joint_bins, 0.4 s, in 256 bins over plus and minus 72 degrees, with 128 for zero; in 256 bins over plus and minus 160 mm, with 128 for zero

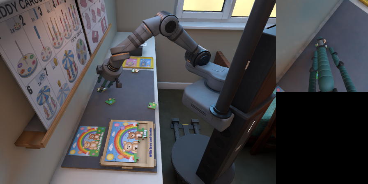R joints -8 -67 41 84 -56 54 45, 475 473 46, 52 13 -84, 61 -74 27, 56. Torso joints 580. Base. Camera -301 779 633, 64 -46 -61, -58 -82 1

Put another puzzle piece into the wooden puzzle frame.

129 127 130 128 126 125 132 112 128 128 128 128
